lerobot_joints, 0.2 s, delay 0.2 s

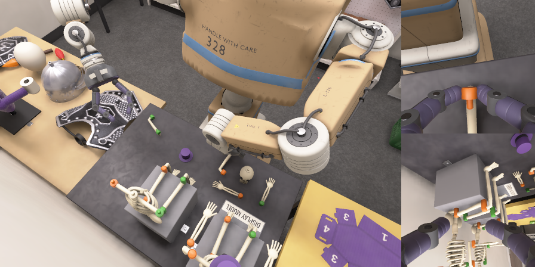R joints 88 77 -88 127 -42 9 -3, 385 -229 251, 35 67 -65, -85 52 8, 37, tips 0 -27 146, 0 26 147. L joints 84 1 -114 96 -68 15 87, 208 86 42, -41 5 -91, 12 99 0, 11, tips 0 16 145, 0 -12 146. Torso joints 523. Base. Camera 610 195 832, -43 -27 -86, -52 85 0
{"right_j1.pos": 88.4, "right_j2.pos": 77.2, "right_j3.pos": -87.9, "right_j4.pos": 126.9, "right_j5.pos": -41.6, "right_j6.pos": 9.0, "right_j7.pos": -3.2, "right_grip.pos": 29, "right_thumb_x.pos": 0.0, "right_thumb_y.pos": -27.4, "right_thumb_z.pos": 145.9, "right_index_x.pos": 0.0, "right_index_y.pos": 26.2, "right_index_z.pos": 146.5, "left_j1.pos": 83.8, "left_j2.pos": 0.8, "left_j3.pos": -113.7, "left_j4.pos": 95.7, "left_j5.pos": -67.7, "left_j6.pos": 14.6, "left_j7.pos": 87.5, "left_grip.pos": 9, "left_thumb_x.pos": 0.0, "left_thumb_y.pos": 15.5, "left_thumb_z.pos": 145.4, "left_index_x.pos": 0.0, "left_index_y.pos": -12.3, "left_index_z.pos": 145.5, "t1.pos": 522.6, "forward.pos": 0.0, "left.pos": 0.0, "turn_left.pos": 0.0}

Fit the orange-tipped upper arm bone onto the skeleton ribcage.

{"right_j1.pos": 95.0, "right_j2.pos": 54.6, "right_j3.pos": -90.7, "right_j4.pos": 106.6, "right_j5.pos": -52.3, "right_j6.pos": 25.8, "right_j7.pos": 14.4, "right_grip.pos": 32, "right_thumb_x.pos": 0.0, "right_thumb_y.pos": -28.4, "right_thumb_z.pos": 145.9, "right_index_x.pos": 0.0, "right_index_y.pos": 28.8, "right_index_z.pos": 146.4, "left_j1.pos": 91.1, "left_j2.pos": 7.0, "left_j3.pos": -107.1, "left_j4.pos": 107.0, "left_j5.pos": -63.5, "left_j6.pos": 8.1, "left_j7.pos": 86.3, "left_grip.pos": 0, "left_thumb_x.pos": 0.0, "left_thumb_y.pos": 2.7, "left_thumb_z.pos": 140.5, "left_index_x.pos": 0.0, "left_index_y.pos": 5.2, "left_index_z.pos": 137.7, "t1.pos": 523.7, "forward.pos": -0.1, "left.pos": 0.0, "turn_left.pos": 0.0}
